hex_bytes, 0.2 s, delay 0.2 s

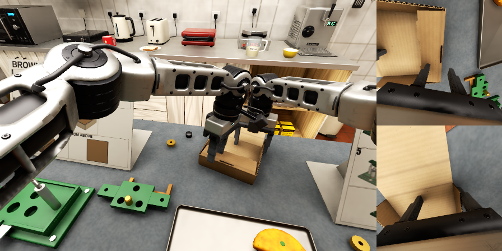R 212 411 429, 1 100 -9, 89 -5 -46, 84. L 79 364 345, -12 98 -14, -61 -18 -77, 45. Base. Camera 428, 0 61 79, 100 0 0

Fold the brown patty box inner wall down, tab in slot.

8008008008008008003AA80680488088A7F97C797E800800800
